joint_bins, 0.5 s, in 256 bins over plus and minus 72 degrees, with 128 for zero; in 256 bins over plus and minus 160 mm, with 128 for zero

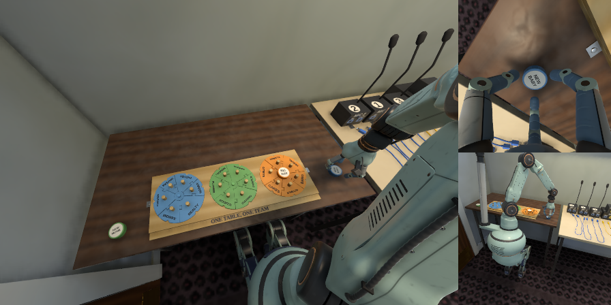R joints 49 11 120 14 41 -76, 253 -298 817, 0 0 -100, 95 30 0, 59, tips 0 -37 147, 32 19 147, -33 19 147. Torso joints 121. Base. Head -12 56. Camera 59 195 1358, 55 -12 -83, -21 -98 0

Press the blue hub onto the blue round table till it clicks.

127 131 129 129 124 127 54 128 132 128 124 126 128 134 124 128 128 128 128 128 128 128
